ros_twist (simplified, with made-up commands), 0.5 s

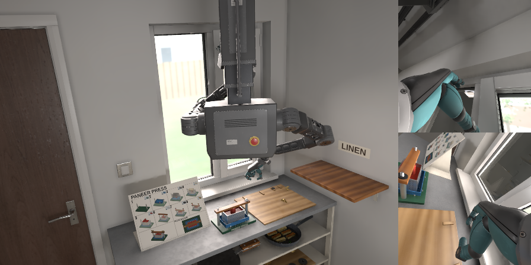R 360 -106 139, 3 -7 -100, 12 99 -7, 20, tips 17 22 107, 17 72 108, 6 44 74, -10 40 66. L 432 54 967, 87 48 9, 31 -42 -85, 96, tips 15 12 123, 21 -106 124, 4 -106 125, -13 -107 122. Base. Camera -1311 70 982, 95 10 -28, 8 -99 -7

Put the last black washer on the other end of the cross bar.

right_twist: {linear: {x: 0.065, y: -0.082, z: -0.045}, angular: {x: 0.03, y: 0.04, z: 0.36}}
right_gripper: {position: 0.023}
right_thumb: {thumb_x: 0.000, thumb_y: -0.002, thumb_z: -0.001}
right_index: {index_x: 0.001, index_y: 0.002, index_z: 0.000}
right_middle: {middle_x: 0.000, middle_y: 0.000, middle_z: 0.000}
right_ring: {ring_x: 0.000, ring_y: 0.000, ring_z: 0.000}
left_twist: {linear: {x: 0.000, y: 0.000, z: 0.000}, angular: {x: 0.00, y: 0.00, z: 0.00}}
left_gripper: {position: 0.096}
left_thumb: {thumb_x: 0.000, thumb_y: 0.000, thumb_z: 0.000}
left_index: {index_x: 0.000, index_y: 0.000, index_z: 0.000}
left_middle: {middle_x: 0.000, middle_y: 0.000, middle_z: 0.000}
left_ring: {ring_x: 0.000, ring_y: 0.000, ring_z: 0.000}
cmd_vel: {linear: {x: 0.000, y: 0.000}, angular: {z: 0.000}}
